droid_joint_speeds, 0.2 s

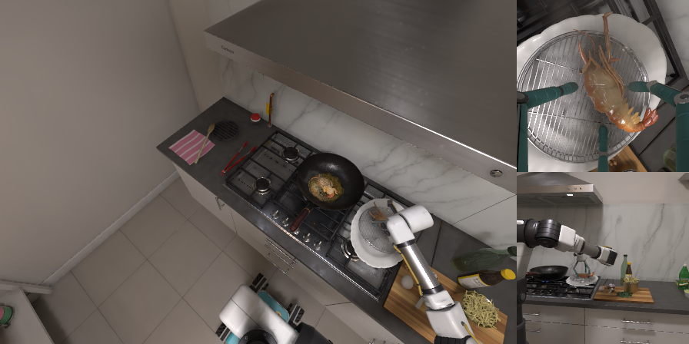R joints 61 42 -66 106 54 -90 120, 653 -208 98, 31 -4 -95, 42 -89 17, 88, tips 0 -50 200, 45 26 199, -43 25 199. Torso joints 467. Base. Camera 33 35 1074, 42 34 -84, 63 -78 -1

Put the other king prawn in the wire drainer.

[0.14, 0.00, 0.09, 0.07, 0.17, -0.15, -0.11, 0.50, 0.000, 0.000, 0.000, 0.000, 0.000, 0.000, 0.000, 0.000, 0.000, 0.000, 0.000, 0.000, 0.00]
